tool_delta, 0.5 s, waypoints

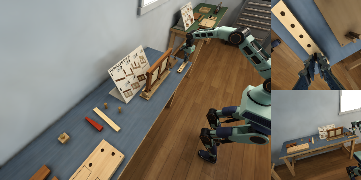R 518 777 1108, 14 98 10, -58 0 81, 9. Base. Camera 835, 1 74 67, 100 -1 0

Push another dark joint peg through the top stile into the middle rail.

R540485452485514514498 B500500500
